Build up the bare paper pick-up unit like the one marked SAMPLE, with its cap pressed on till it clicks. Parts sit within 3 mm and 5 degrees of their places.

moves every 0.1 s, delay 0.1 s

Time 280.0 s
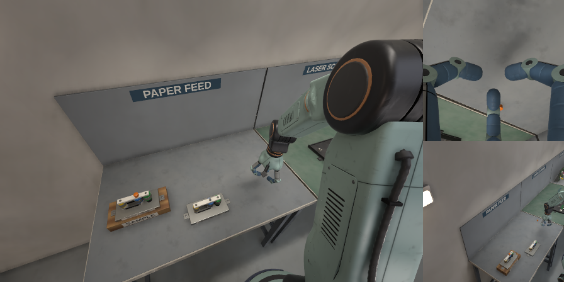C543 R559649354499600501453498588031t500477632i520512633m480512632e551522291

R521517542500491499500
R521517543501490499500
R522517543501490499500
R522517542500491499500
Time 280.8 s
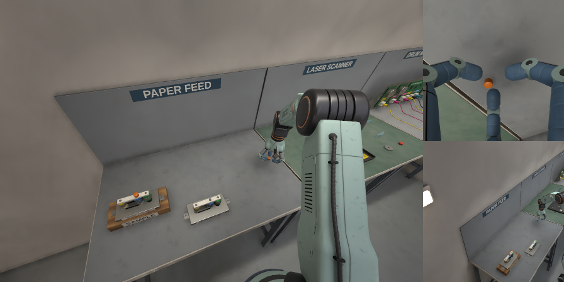C543 R578664391500600500430500571031t500477632i520512633m480512632e562548321

R516513533501493499500
R511509522501495499500
R505504511
hold
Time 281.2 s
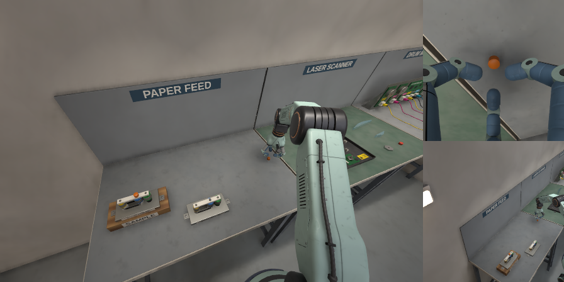C543 R584670404500600500423500564031t500477632i520512633m480512632e566563329

R500500500500500500500
hold
R500500500
R500501500
R499509499
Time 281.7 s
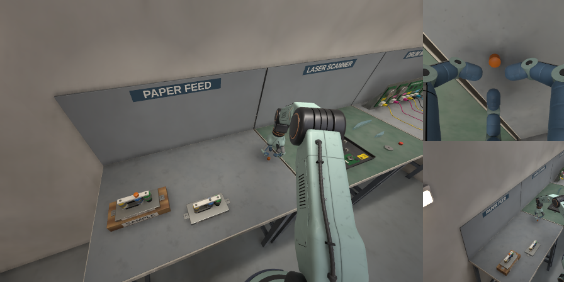C543 R584670404500600500423500564031t500477632i520512633m480512632e566564330

R498518498
R499520498
R500516499
R500512500
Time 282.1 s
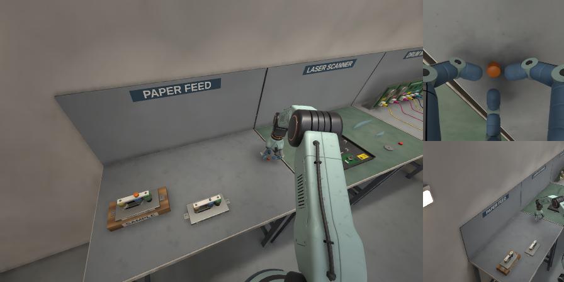C543 R584676403500600499423500564031t500477632i520512633m480512632e566567331

R499510500t500504500i495497500m505497500
R500506500t500510500i490494500m510494500
R500503500t500510500i491495500
Rt500503500i495497500m504497500
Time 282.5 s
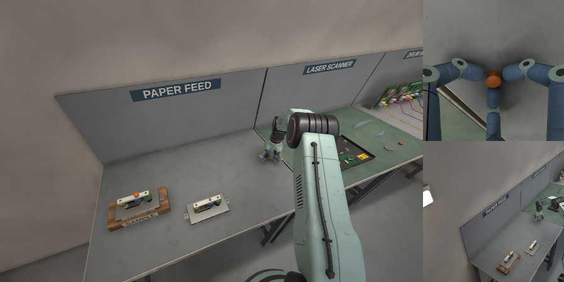C543 R584680403500600500423500564021t500481632i516509633m484509633e566569332

Rt500500498i495497496m505497496
Rt500509492i485491487m515492487
Rt500517487i477487477m523487478
Rt500518486i476487476m524487477
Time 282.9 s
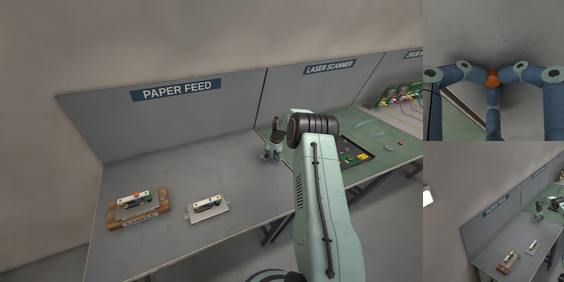C543 R584680403500600500423500564013t500484631i512506632m488506631e566570332

hold
R500497500i477486477
R498484499
R494472495500499500500t500517487
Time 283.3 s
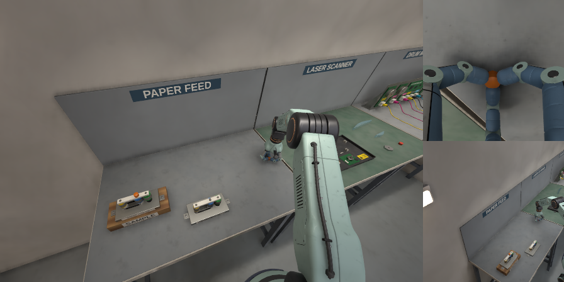C543 R584680403500600500423500564012t500485631i511507631m487506631e566569332

R483470484500497500500
R471476474500495500500
R462483468500493500500
R459489466499493500500
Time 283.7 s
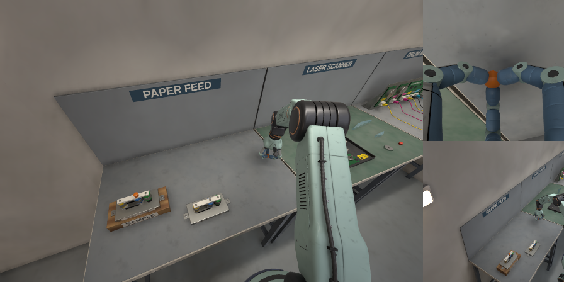C543 R576668397500600500421500561012t500485631i511507631m487506631e562556326

R459492465499493500500
R459493465499493500500
R459493465500493501500
R459493465500492501500
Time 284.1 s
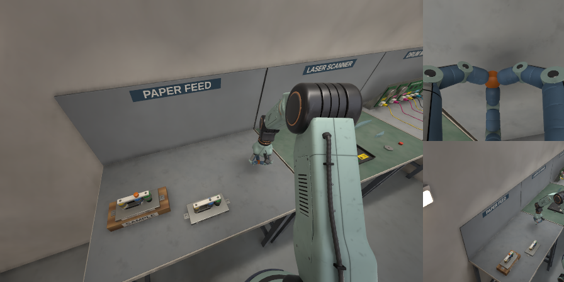C543 R559664382501600500414500552012t500485631i511507631m487506631e552542317

R458492465499492500500
R458492465499493500500
R458492465499493501500
R459492465499493501500
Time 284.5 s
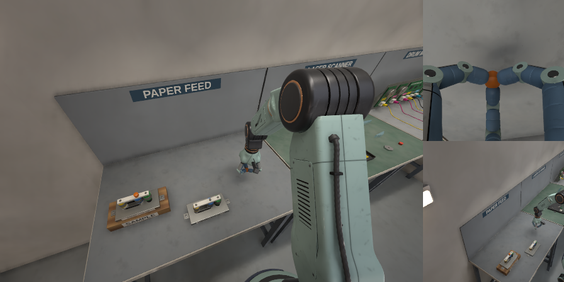C543 R541661366500600501409500542012t500485631i511507631m487506631e543533307

R459492466499493500500
R459492465499493500500i478485477m525487476
R459493465500493501500
R458493465500493501500
